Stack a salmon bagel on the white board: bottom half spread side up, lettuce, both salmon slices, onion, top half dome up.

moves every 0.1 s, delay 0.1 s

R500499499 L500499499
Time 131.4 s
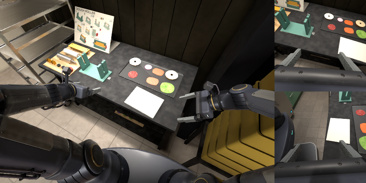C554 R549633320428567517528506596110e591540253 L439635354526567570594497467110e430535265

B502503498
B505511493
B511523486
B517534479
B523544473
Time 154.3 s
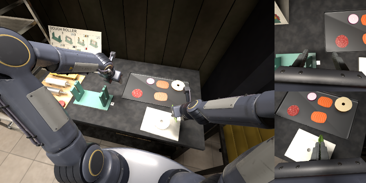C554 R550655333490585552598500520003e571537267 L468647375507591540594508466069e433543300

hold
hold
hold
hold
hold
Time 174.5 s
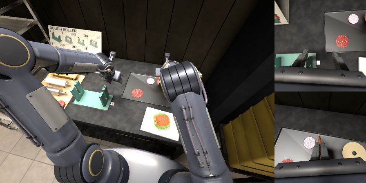C554 R540659400497580560600500505003e529566303 L468647375507591540594508466069e433543300

R508493444498497500500
R508501441498496500500
R508503439497496500500
R508502440498496500500
R509503439498497499500
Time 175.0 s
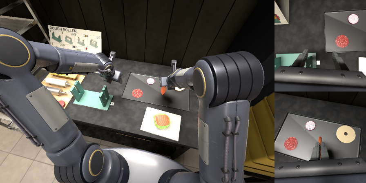C554 R544654373493582557599500511003e544547288 L468647375507591540594508466069e433543300

R509503440498497499500
R508503440497496500500
R508502443497496500500
R508502445498497500500
R506502457498498500500
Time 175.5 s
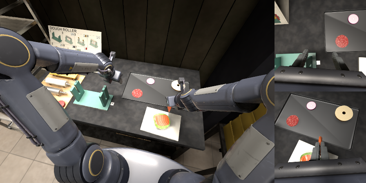C554 R548655344491584554598500517003e566539274 L468647375507591540594508466069e432543300

R504502471499498500500
R501501485
hold
R500500499
hold
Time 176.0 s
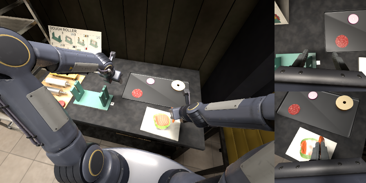C554 R549656330489585552598500520003e575537267 L468647375507591540594508466069e432543300

hold
hold
hold
hold
hold
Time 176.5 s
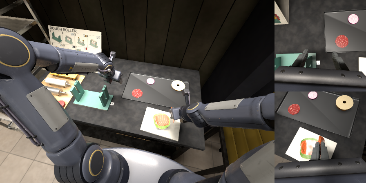C554 R549656330489585552598500520003e575538267 L468647375507591540594508466069e433543300

hold
hold
hold
hold
hold
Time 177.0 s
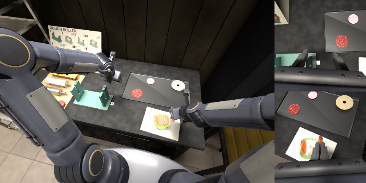C554 R549656330489585552598500520003e575538267 L468647375507591540594508466069e433543300

hold
hold
hold
hold
hold
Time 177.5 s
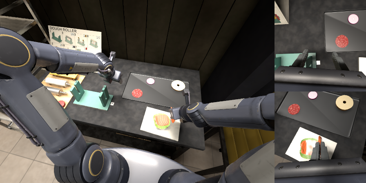C554 R549656330489585552598500520003e575538267 L468647375507591540594508466069e433543300

hold
hold
hold
hold
hold
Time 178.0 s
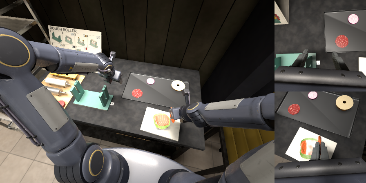C554 R549656330489585552598500520003e575538267 L468647375507591540594508466069e433543300

hold
hold
hold
hold
hold
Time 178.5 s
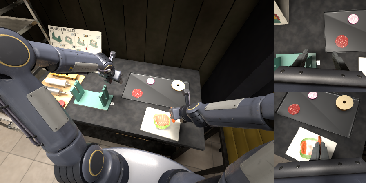C554 R549656330489585552598500520003e575538267 L468647375507591540594508466069e433543300

hold
R494504498
R488510497
R483515495
R481517495
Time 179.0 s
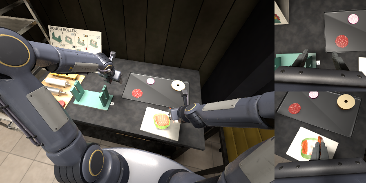C554 R547658330489585552598500520003e575539270 L468647375507591540594508466069e433543300

R480517495e492512528
R481517495e490512528
R481518495
R482518495
R482519495
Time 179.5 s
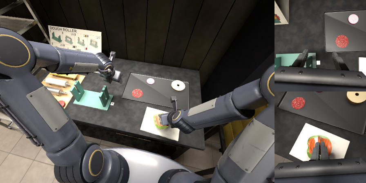C554 R536668328489585552598500520003e571547287 L468647375507591540594508466069e433543300

R483518496
R485516496
R487514496500500500527
R492508497
hold
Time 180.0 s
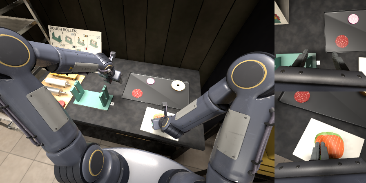C554 R529676326490585552598500520003e566554297 L468647375507591540594508466069e433543300

hold
hold
hold
R500500499
hold
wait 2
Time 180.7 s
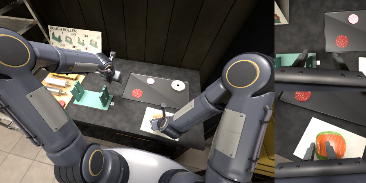C554 R528677326489585552598500520030e565555298 L468647375507591540594508466069e433543300

R501491499 L505501501500501500500
R502482501 L512504504500502500500
R509475508 L520507508500504500500
R517473517501499500540 L526509512500505500500
R527481528501498501540 L532512514500506500500
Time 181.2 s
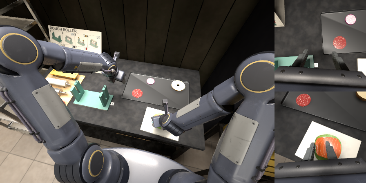C554 R531669328489585552598500520030e566549291 L474649378508592539592508462069e434544304

R533491535502498501540 L535513515500506500500
R536499538502498500540 L537514516501507500500
R536499538502498500540 L537514516501507500500
R537499538502498500540 L537515517500507500500
R537499538502498501540 L537514517500507500500
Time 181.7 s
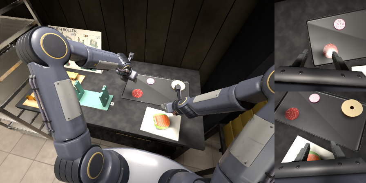C554 R547666347487583554597500524067e577548286 L492656386512592538587508452069e443552317

R536499538502498501535 L536514516500507500500
R536498538502498500500 L537514516501507500500
R535498537502498500500 L536514516501507499500
R536498538502498500500 L536514516501507499500
R534499535502498501500 L532512514500506500500
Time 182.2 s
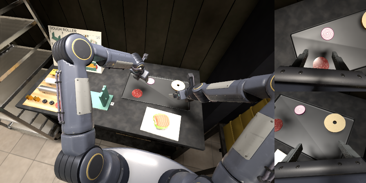C554 R566666366484581556596500528105e586554288 L510664395517592536581508442069e453563329

R531499533 L529511512500505500500
R523499524501499500500 L520508509500503500500
R516499517501499500500 L513505506501502500500
R508498508 L506501502
R502499502501500500500 L502499500500501499500
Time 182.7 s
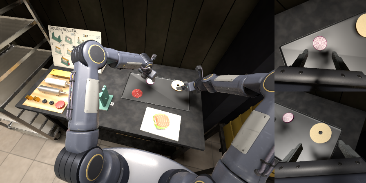C554 R579666380482580557595501530105e590560293 L522669400519592535577508436069e460572336

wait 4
R499499499 L499500499
hold
hold
L499499499
hold
hold
L500501502498500501500
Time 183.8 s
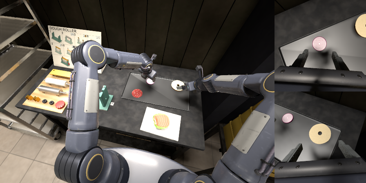C554 R578666380482580557595500530105e591561293 L522669400520592535576508436069e460573336

R499499499 L502504505496500503500
L504509508492500505500
L505511511489500506500
R500499499 L505514513487499506500
L506516512487499506500
